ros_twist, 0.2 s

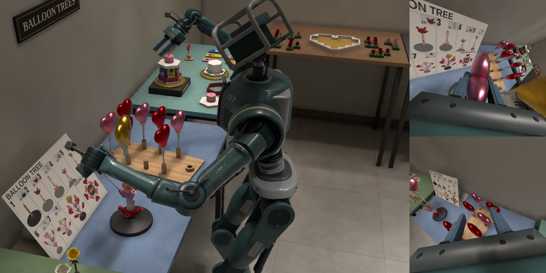R 404 -424 485, 72 32 -62, 41 -91 0, 55. L 584 201 325, 22 -78 -59, -69 -55 47, 36. Base. Camera 239 1537 1217, -2 -86 -51, -100 1 1

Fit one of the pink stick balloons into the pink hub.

right_twist: {linear: {x: 0.000, y: 0.000, z: 0.000}, angular: {x: 0.00, y: 0.00, z: 0.00}}
right_gripper: {position: 0.055}
left_twist: {linear: {x: -0.008, y: -0.009, z: -0.050}, angular: {x: -0.05, y: 0.05, z: 0.00}}
left_gripper: {position: 0.034}
cmd_vel: {linear: {x: 0.000, y: 0.000}, angular: {z: 0.00}}
